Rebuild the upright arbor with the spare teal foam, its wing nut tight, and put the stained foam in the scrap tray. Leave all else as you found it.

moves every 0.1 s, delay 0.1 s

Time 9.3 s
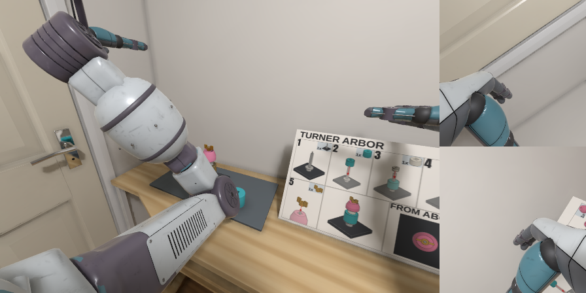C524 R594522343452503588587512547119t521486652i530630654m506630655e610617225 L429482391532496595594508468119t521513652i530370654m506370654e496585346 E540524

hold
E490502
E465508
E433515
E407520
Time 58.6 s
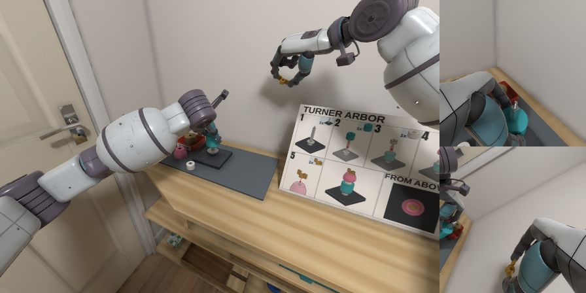C530 R553522397501579561424461552020t522530653i523585654m509556578e633553283 L493581404542582538567500426032t521478653i522408655m509445579e391577316 E509530

L499514500t500496500i500504500m500499500
L500507500t500501500i500499500m500501500
Lm500501500
Li500499500
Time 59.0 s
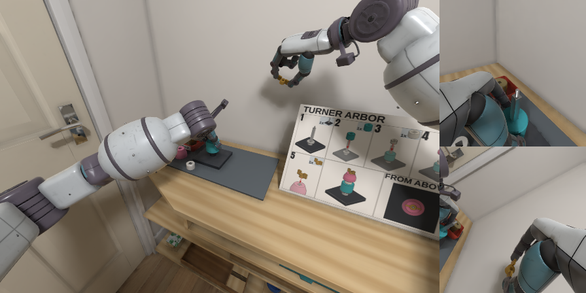C530 R553522397501579561424461552020t522530653i523585654m509556578e633553283 L493586404542582538567500426034t521480653i522407655m509445579e390580315 E509530

Lt500501500i500499500
Lt500503500i500497500
Lt500507500i500492500m500500504
L495492496t500509500i500491500m500500507
L490481490t500506500m500502509
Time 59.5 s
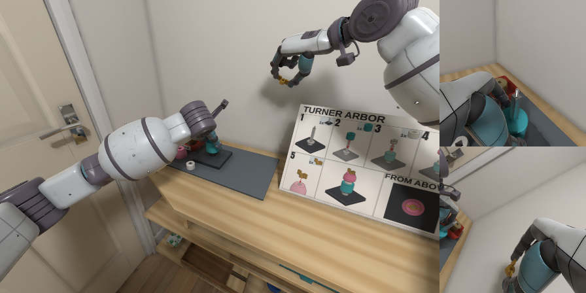C530 R553522397501579561424461552020t522530653i523585654m509556578e633553283 L493586404542582538567500426042t521485653i522400655m509445581e390580314 E509530

L482474483t500502500m500500508
L476476477t500497500m500499507e476487490
L470487473t500493500i500503500e468491483
L467501470499501500500t500494500i500507500e462497475
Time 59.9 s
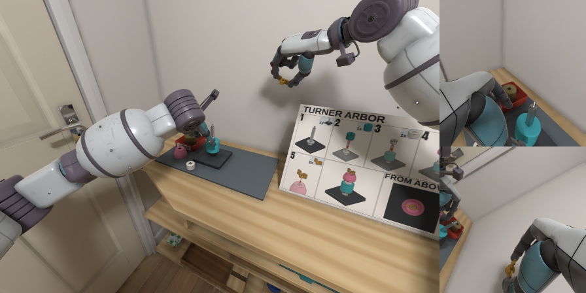C530 R553522397501579561424461552020t522530653i523585654m509556578e633554283 L485576396542582539567501426046t521487653i522396655m509446592e383577312 E509530

L466512468t500496500i500510500e459502469
L465514468499501500500t500496500i500504500e459499466
L469514471i500503500
L474511475t500497500
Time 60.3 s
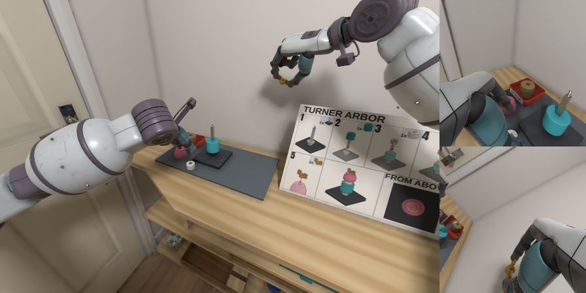C530 R553522397501579561424461552020t522530653i523585654m509556578e633554283 L470581383543582538566500425036t521481653i522405655m509445593e367576300 E509530

L483508484499501500500t500499500i500504499
L493504493t500501500i500501500
L499501499t500499500
Lt500498500i500499500
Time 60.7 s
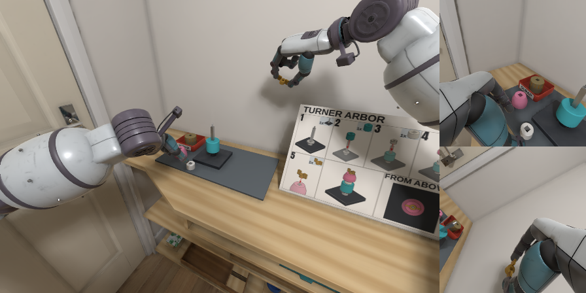C530 R553522397501579561424461552020t522530653i523585654m509556578e633554283 L464583377543582537566500424034t521480653i522407655m509445593e358575291 E509530

L500500501
L503509506
L507522514
L510529517e511512506
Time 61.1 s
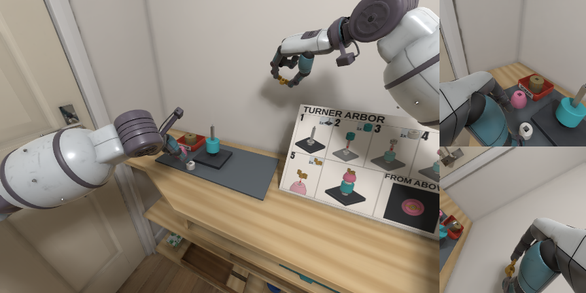C530 R553521397501579561424461552020t522530653i523585654m509556578e633553283 L465586379543582537565499424032t521478653i522406655m509445593e359576292 E509530

L511529516i500501500e510512505
L511524513t500496500i500504500e511512505
L510522510t500492500i501508500e510512504
L507514506t500490500i501510500e507508503
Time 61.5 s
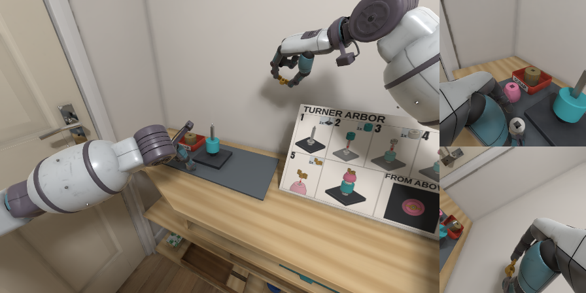C530 R553522397501579561424461552020t522530653i523585654m509556578e633553283 L470597385543583536565499424029t521476653i522409655m509445593e363581294 E509530

L503507503t500489500i501510500e504503502
Lt500499500i500501500
Lt500497499i500504499m500501499
Lt501491497i502510497m500501496
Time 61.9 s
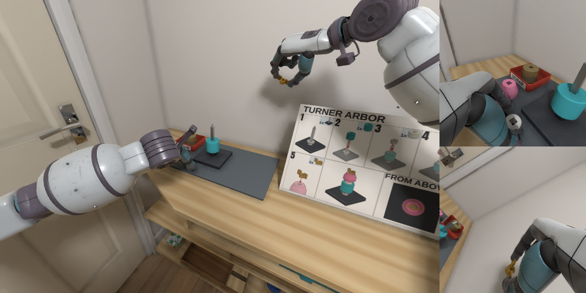C530 R553521397501579561424461552020t522530653i523585654m509556578e633553283 L471599386543582537566499425018t521468654i523416655m509445593e365583295 E509530

Lt501487497i502513497
Lm500500496
L500487500t501487497i502513497m500500496
L501470500m500500496
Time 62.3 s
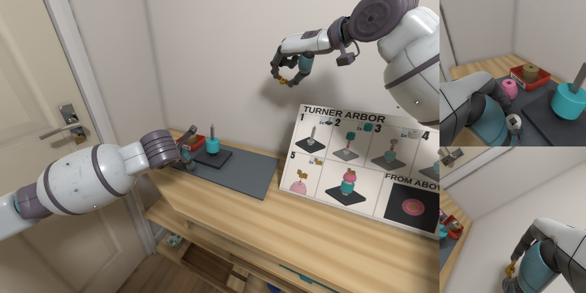C530 R553521397501579561424461552020t522530653i523585654m509556578e633553283 L471599386543582537566499425015t521467653i523418654m509446588e365583295 E509530

L504455502m500500496e508483515
L507447506m500500496e513480521
L511444510e519479525
L515446512m500500496e525478528
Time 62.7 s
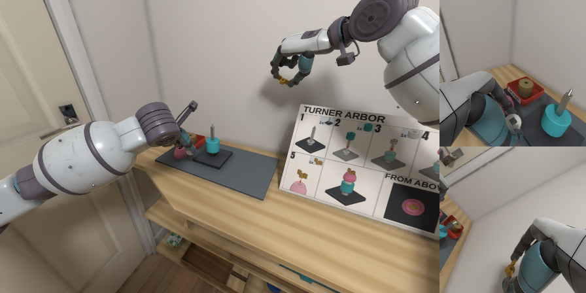C530 R553521397501579561424461552020t522530653i523585654m509556578e633553283 L473580388543582537566500425015t521467653i524418654m509446583e368577300 E509530

L519447515e529478529
L522450518e531479529
L528461523m500498499e537481529
L535475528e541486528
